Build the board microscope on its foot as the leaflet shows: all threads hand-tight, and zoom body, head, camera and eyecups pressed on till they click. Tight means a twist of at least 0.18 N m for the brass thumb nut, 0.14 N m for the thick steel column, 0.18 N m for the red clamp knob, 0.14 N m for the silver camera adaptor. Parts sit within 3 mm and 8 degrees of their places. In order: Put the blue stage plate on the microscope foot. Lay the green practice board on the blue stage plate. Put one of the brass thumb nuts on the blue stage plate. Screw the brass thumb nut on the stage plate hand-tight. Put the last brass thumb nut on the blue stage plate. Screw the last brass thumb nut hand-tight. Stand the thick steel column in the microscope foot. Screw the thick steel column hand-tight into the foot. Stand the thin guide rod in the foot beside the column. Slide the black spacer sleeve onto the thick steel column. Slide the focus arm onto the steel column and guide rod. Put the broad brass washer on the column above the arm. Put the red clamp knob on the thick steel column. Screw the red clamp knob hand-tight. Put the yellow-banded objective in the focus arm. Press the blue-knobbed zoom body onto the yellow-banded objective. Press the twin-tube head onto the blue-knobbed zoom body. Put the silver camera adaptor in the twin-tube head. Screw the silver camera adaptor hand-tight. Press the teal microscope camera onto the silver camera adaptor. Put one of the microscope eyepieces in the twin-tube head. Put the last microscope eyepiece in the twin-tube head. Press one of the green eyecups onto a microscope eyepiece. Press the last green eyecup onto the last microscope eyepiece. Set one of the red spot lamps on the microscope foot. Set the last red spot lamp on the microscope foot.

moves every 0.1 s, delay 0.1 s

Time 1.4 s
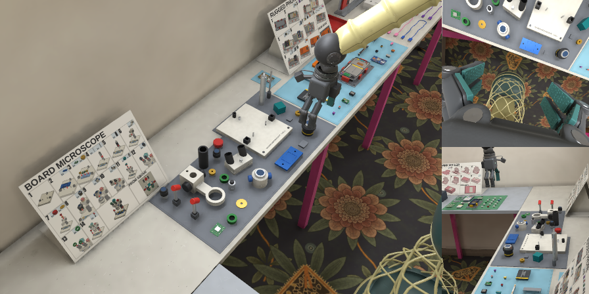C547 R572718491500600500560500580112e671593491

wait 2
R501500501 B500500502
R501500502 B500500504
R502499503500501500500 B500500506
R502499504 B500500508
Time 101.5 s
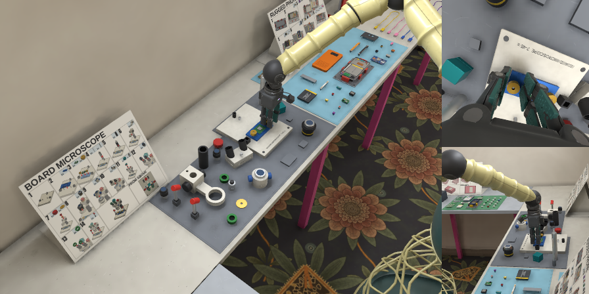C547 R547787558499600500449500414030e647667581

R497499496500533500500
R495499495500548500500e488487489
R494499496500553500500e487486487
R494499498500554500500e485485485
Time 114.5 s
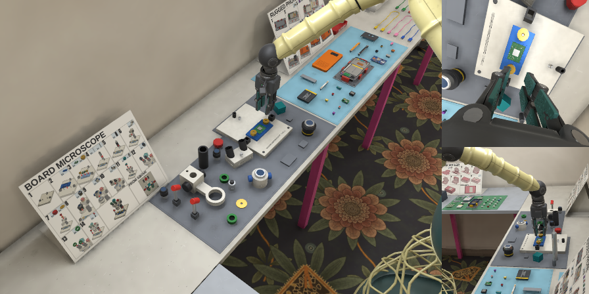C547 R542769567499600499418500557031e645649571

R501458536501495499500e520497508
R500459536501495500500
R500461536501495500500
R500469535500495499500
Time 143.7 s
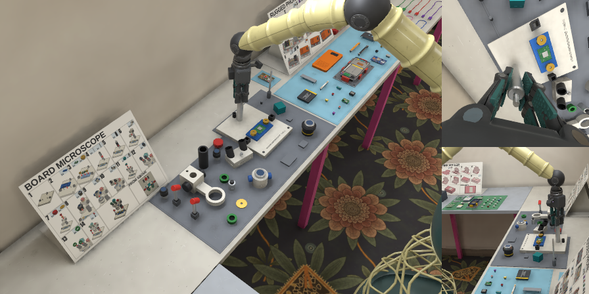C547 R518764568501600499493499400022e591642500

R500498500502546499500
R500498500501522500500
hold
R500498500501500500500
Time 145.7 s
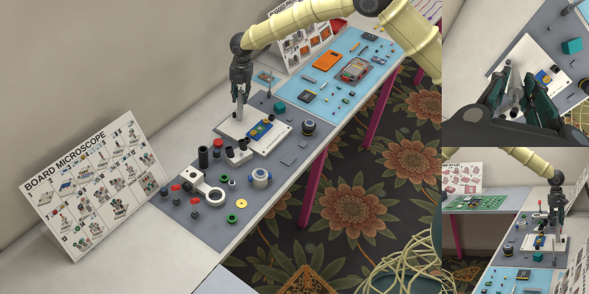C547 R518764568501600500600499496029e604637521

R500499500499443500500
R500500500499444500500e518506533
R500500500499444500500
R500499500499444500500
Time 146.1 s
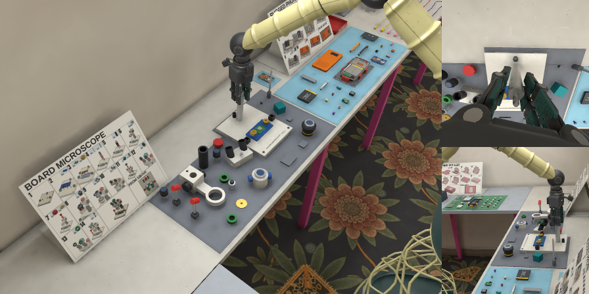C547 R518764568501600500569499573029e611639535

R500499499499444501500
R500500499499444501500
R501500499500444501500e516513529
R500500499500443501500
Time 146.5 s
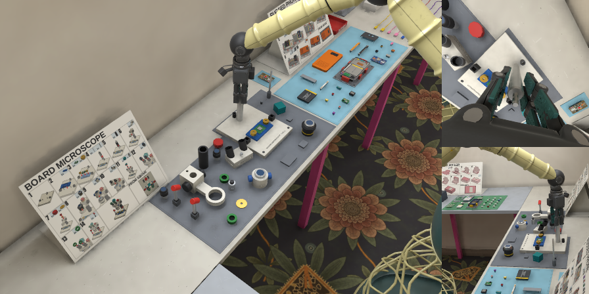C547 R518764568501600500491500600029e618644548

R500500500499444500500
R500500499499444500500
R500500499499443500500
R501499499500443501500e512517521
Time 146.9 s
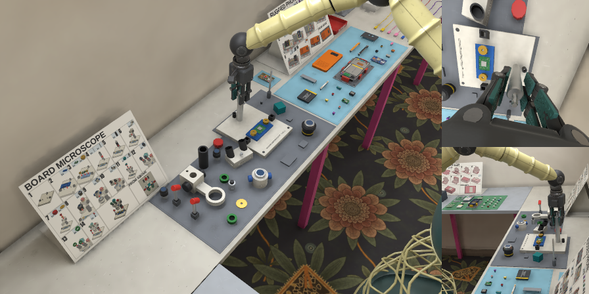C547 R518765568501600500419501558029e623651557

R501499500500454501482
R500500500500477500500
R499499499500494500500
hold
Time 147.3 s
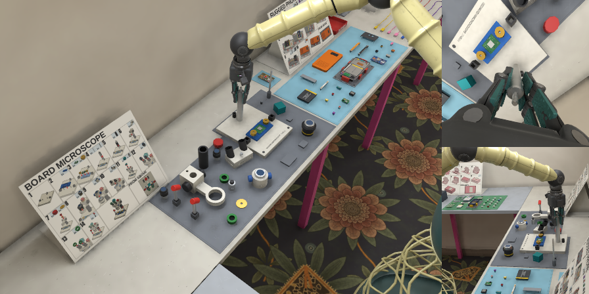C547 R518765568501600500402501520022e625654561

hold
R500499499500500500500
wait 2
R500500499500523500500
R500500498500546500500
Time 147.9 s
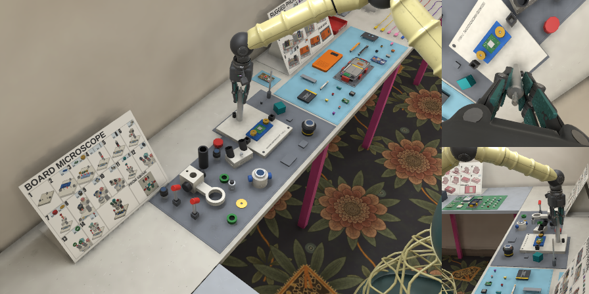C547 R518765568501600500403501524022e625653560

R500500498500554500500e491485483
R500500498501555499500
R500500499501555499500
R500500499501555499500e488487478
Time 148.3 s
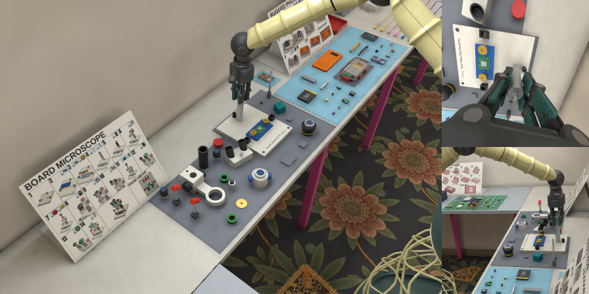C547 R518764568500600500450500587022e620646552

R500500499501555499500
R500500499501554499500
R500500499501554499500
R500500499501555499500
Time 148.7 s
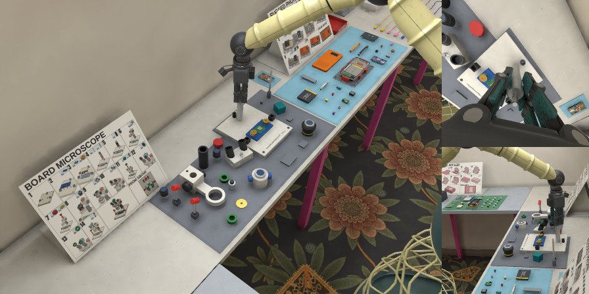C547 R518764568501600499529501596022e614641541

R500500499501555499500
R500499499502551499500e485492472
R500499499502532499500
R500499499501511499500
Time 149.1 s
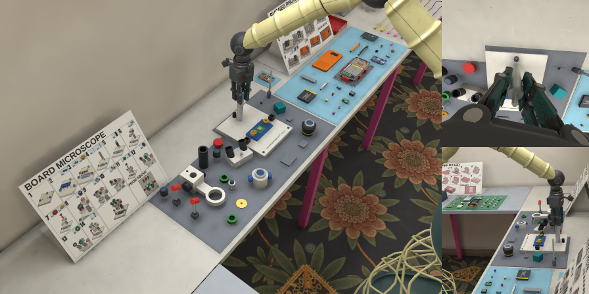C547 R518764568500600500588500548022e609638531

hold
hold
R500499499500507500500
R500499499500515500500
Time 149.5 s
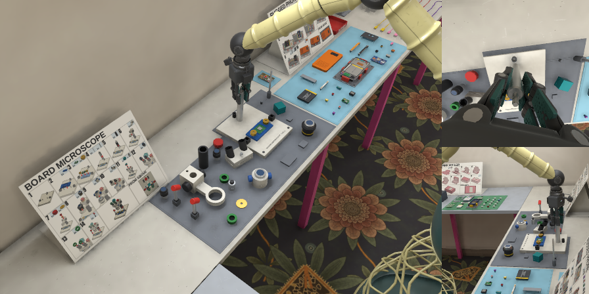C547 R518764568500600500590500544022e608638530

R500499499500518500500
R500499499501519499500
R500499499501519499500
R500499499500518500500
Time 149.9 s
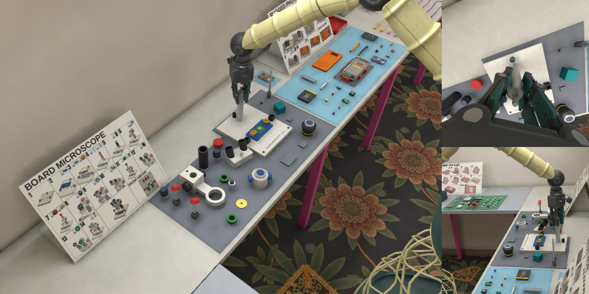C547 R518764568501600500598500517022e606637525

R500499499500518500500
R500499499500519499500
R500499499501519499500
R500499499501518500500
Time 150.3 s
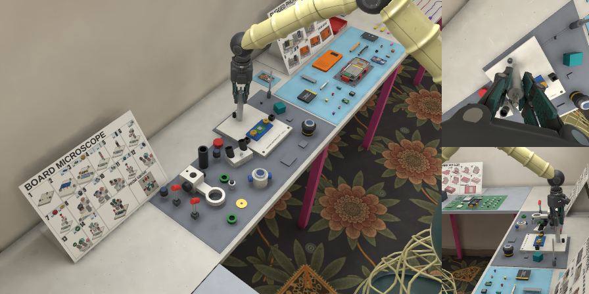C547 R518764568501600499599499490022e603637521

R500499499500494500500
hold
hold
hold
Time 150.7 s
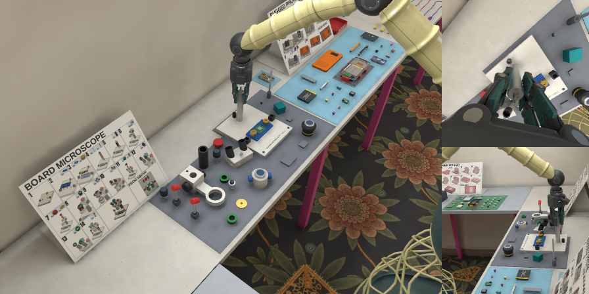C547 R518764568501600500600499491022e603637521

hold
R500499499499502500500
R500499499500505500500
R500499499500505500500
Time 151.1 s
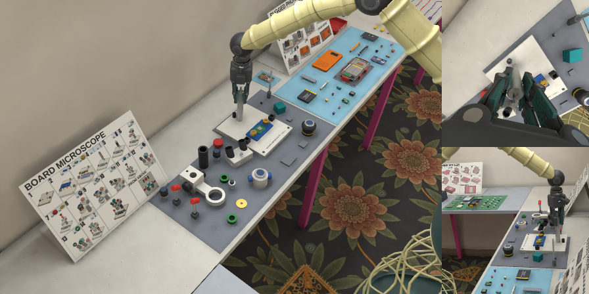C547 R518764568501600499599499489022e603637521

hold
hold
R500499499500501500514
R500499499500501500507
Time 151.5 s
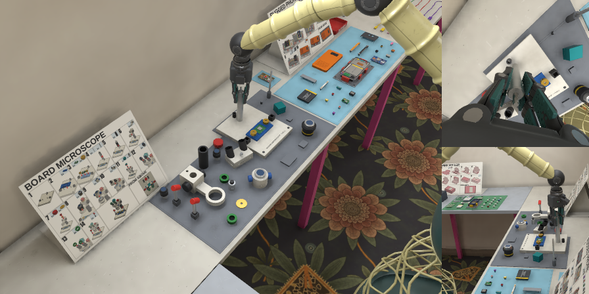C547 R518764568501600500599499486022e603637521

hold
hold
R501491501
R500475500
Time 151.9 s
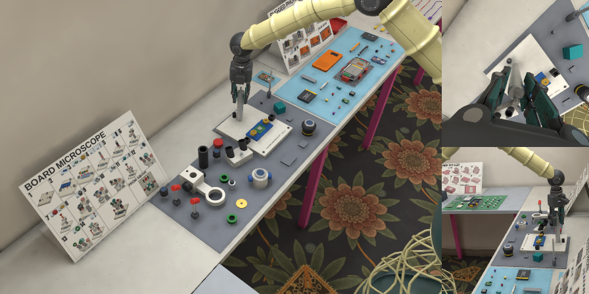C547 R518764568501600499599499486029e603637520

R500463499
R500459499
R505465507500499500500
R514472519
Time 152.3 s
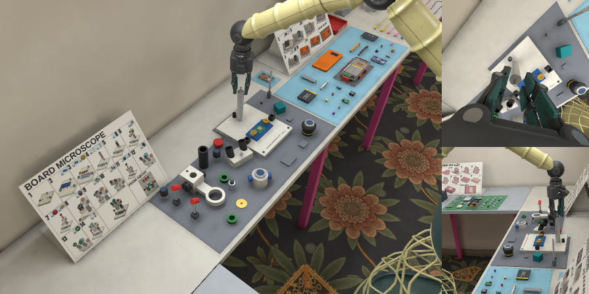C547 R518749568500600500599500486029e609629518

R524483531500499500491
R529496539500499500500e521496527
R531505541500498500500e520501530
R531509542500498500500
